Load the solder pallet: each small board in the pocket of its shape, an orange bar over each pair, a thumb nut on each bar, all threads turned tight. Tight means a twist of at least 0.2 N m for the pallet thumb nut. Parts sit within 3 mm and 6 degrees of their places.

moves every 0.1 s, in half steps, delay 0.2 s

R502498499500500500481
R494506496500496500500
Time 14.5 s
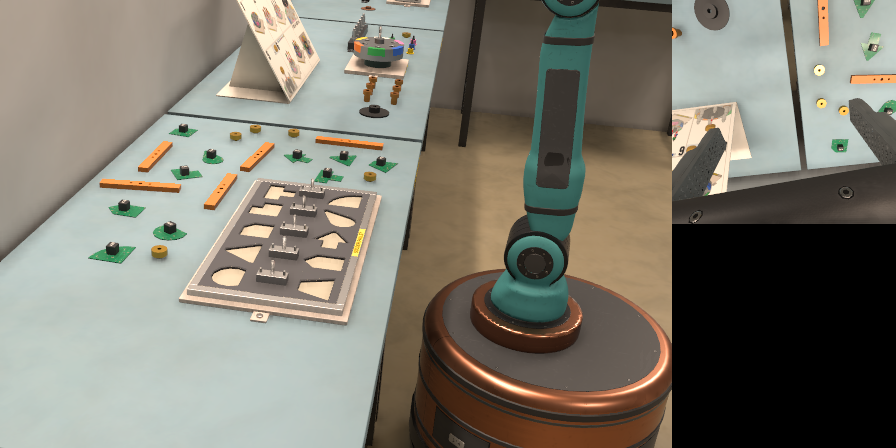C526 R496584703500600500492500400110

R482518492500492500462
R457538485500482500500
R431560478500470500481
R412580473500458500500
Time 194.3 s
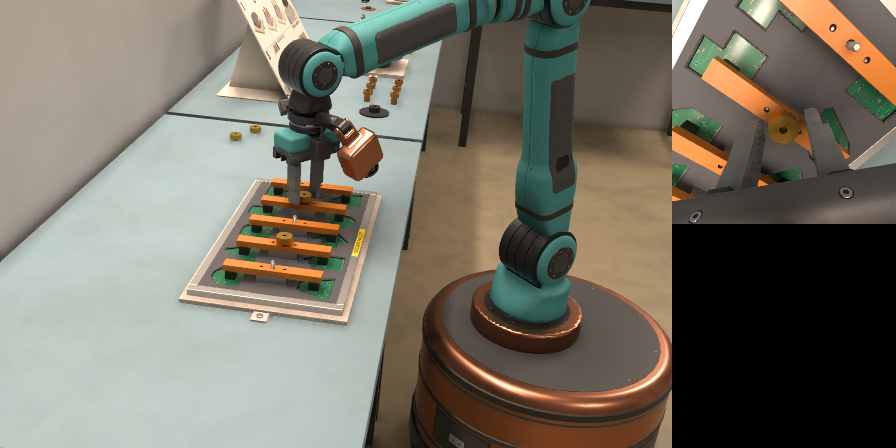C526 R494649574500600500552500585036

R501498502502366499500
R503496501502388499500
R503496501500428500500
R503498501500468500500
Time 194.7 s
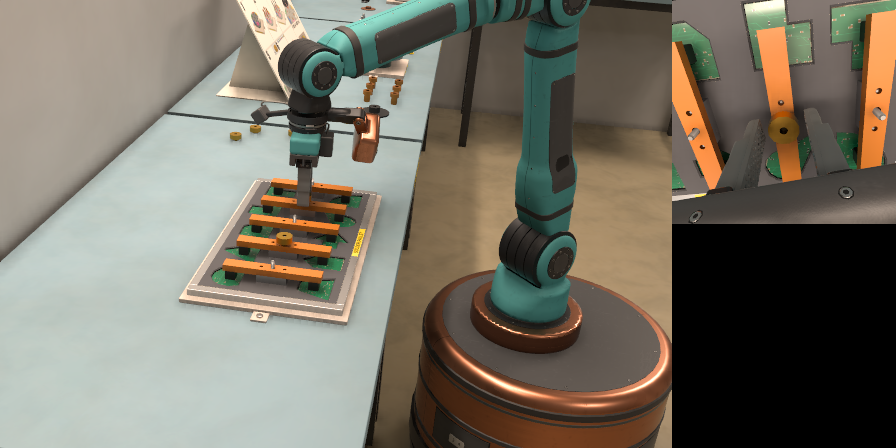C526 R494650574500600500488500599036

hold
hold
hold
R503496501500500500464
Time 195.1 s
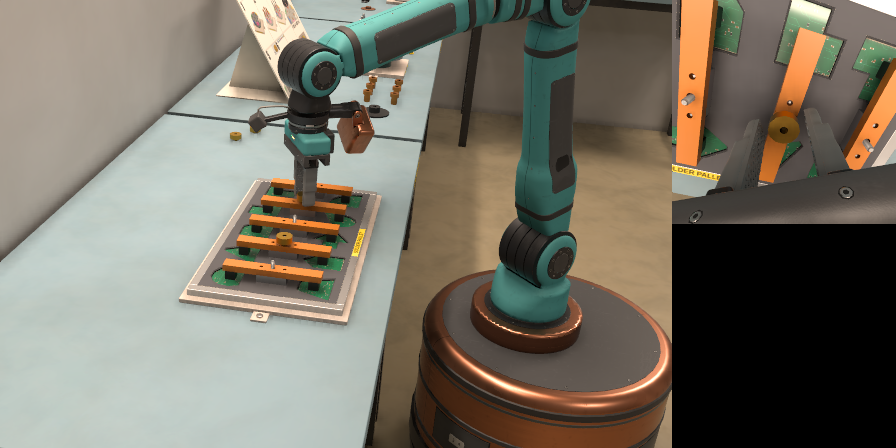C526 R494650574500600500466500594036

hold
hold
hold
R503496501500508500500
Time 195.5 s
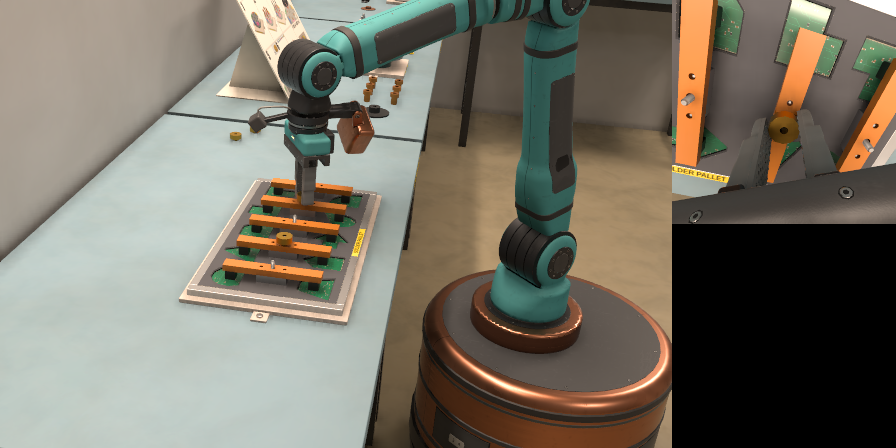C526 R494650574500600500466500594024

R503496501500546500500
R503496501500590500500
R503496501500624500500
R503496501500638500500
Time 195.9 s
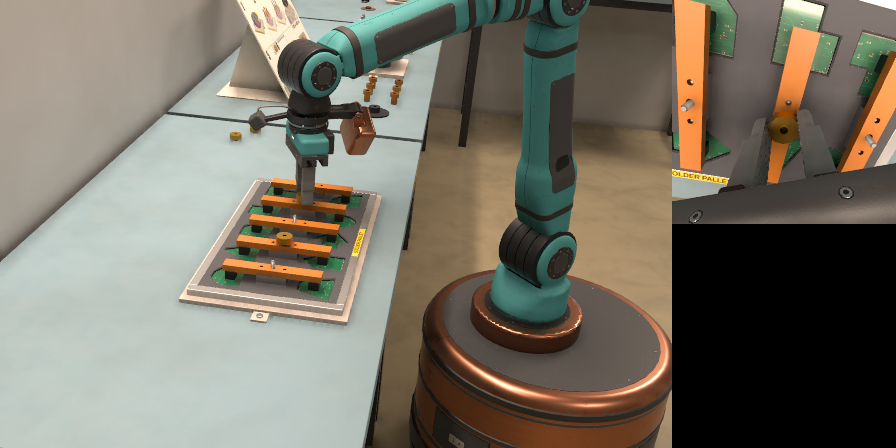C526 R494650574500600500487500599024

R503496501501642502500
R503496501501644502500
R501496502501644502500
R503496501500644500500
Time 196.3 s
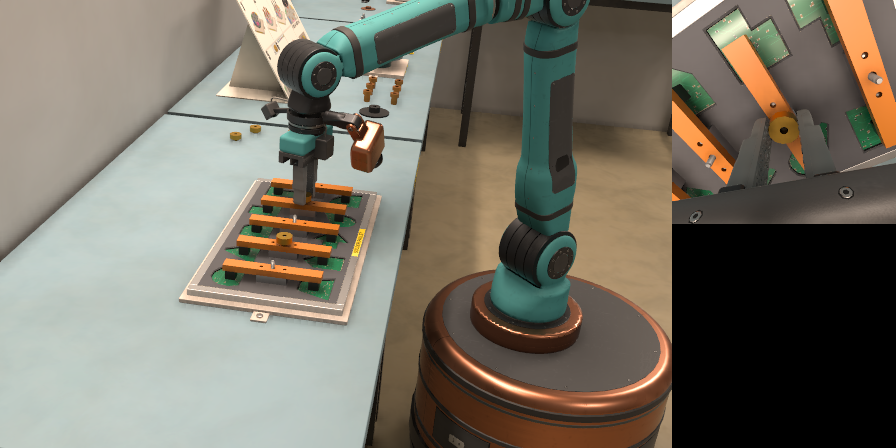C526 R494650574500600500562500579024

R501496502498644501500
R503496501498644501500
R501496502498644501500
R501496502501644502500
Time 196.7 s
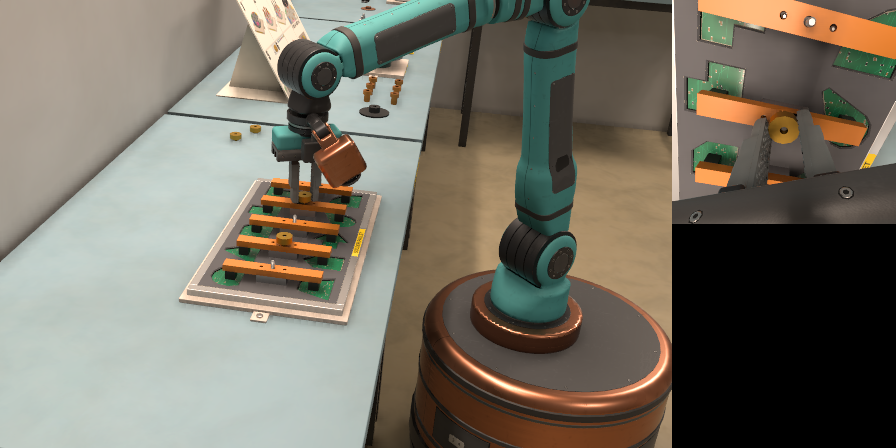C526 R494650574500600500600500497024

R501496502501644502500
R501496502501644502500
R501496502501644502500
R501496502501644502500
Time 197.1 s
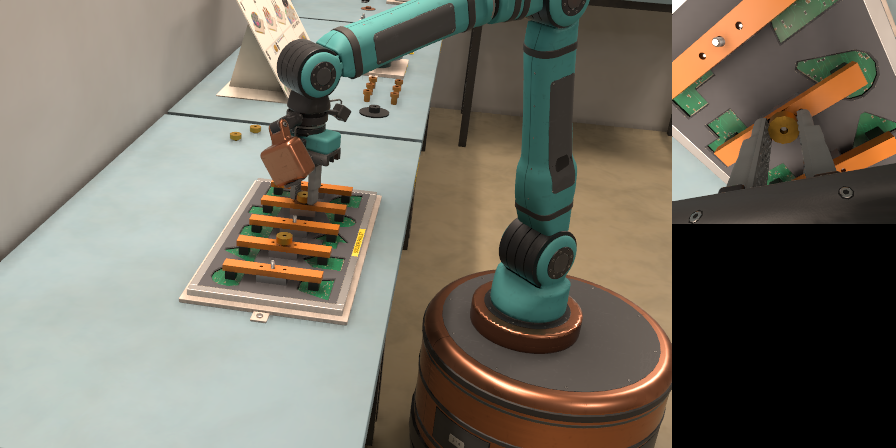C526 R494650574501600500566500424024

R501496502501642502500
R503496501501642502500
R503496501501644502500
R503496501503644501500
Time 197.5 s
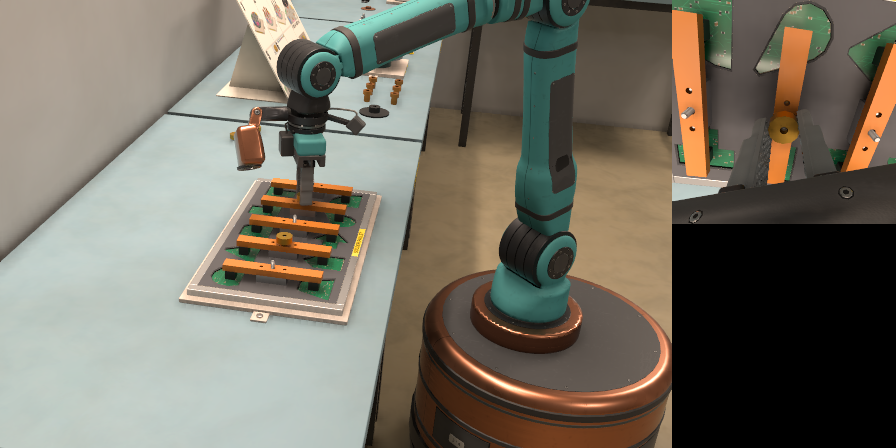C526 R494650574501600500500500400024

R503496501503644501500
R503496501502644499500
R503496501500644500500
R503496501500644500500
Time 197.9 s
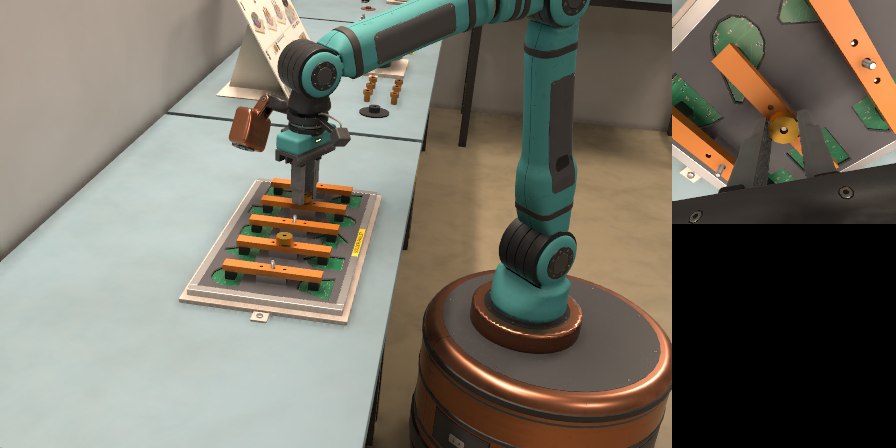C526 R494650574500600500426500433024

R503496501500644500500
R503496501500644500500
R503496501500644500500
R503496501500636500500
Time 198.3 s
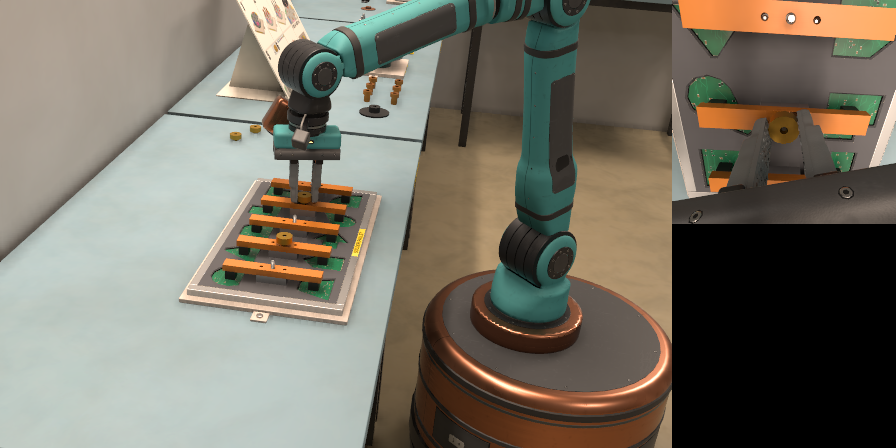C526 R494650574500600500400500509024

R503496501500604500500
R503496501500568500512
hold
hold
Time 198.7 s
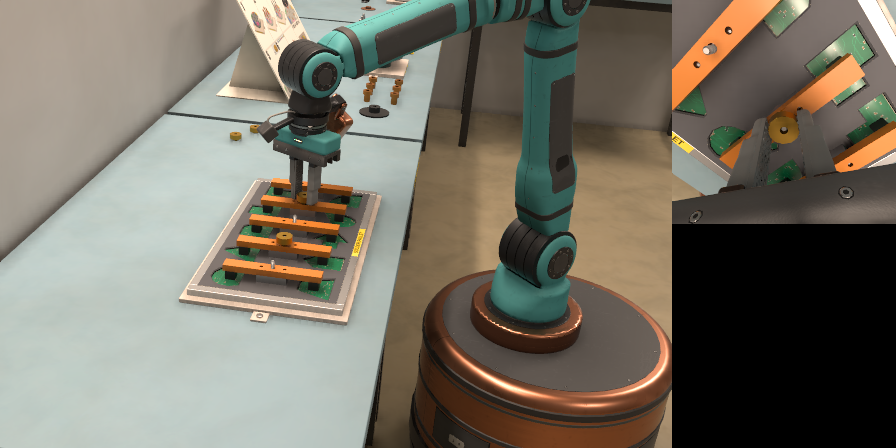C526 R494650574500600500428500569036

hold
R501498502500494500500
R501498502500456500500
R501498502500410500500
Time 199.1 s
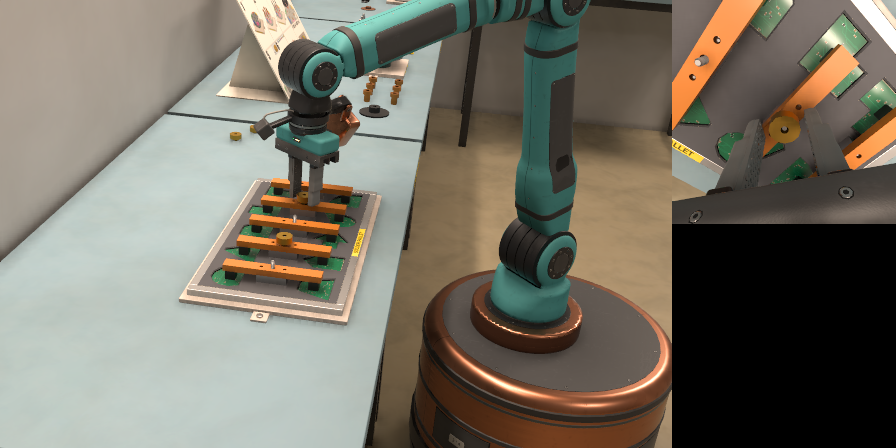C526 R494650574500600500429500570036

R503496501500376500500
R503496501500362500500
R503496501500358500500
R503496501500358500500
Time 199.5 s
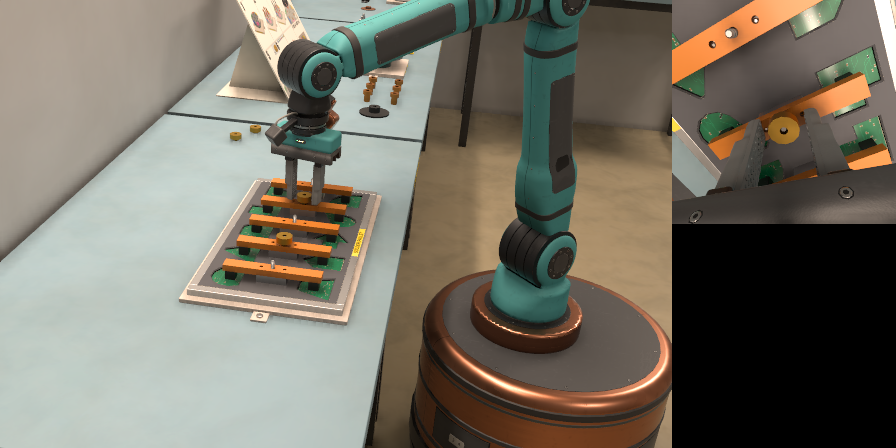C526 R494650574500600500401500510036

R503498501500358500500
R503496503500358500500
R501496504500356500500
R501496502498356501500
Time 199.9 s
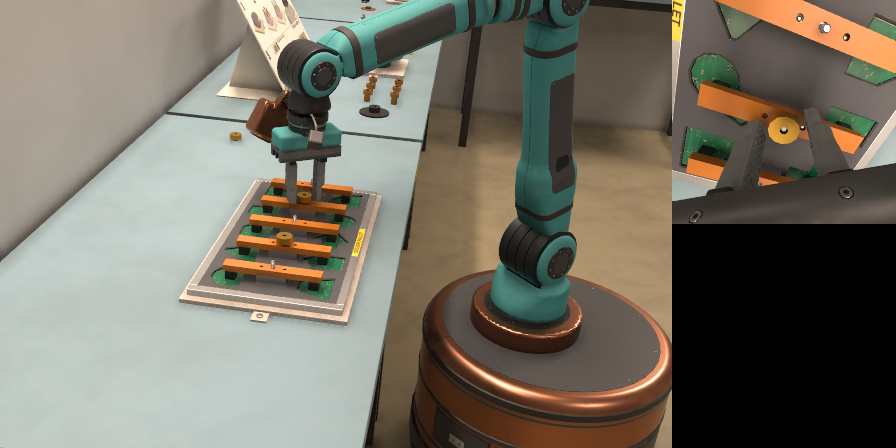C526 R494650574500600500418501442036

R501496502498358501500
R503498501498358501500
R503498501500358500500
R503498501500358500500
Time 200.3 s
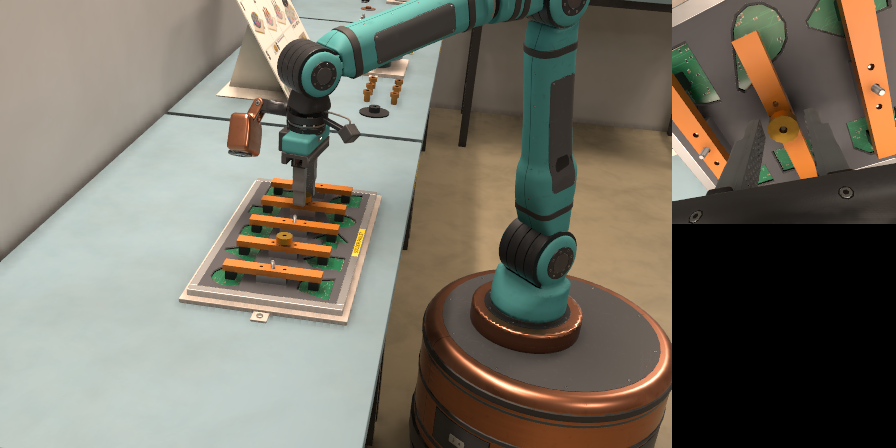C526 R494650574500600500497500400036

R501496502500358500500
R501496502500358500500
R501496504499358498500
R503498501499356498500
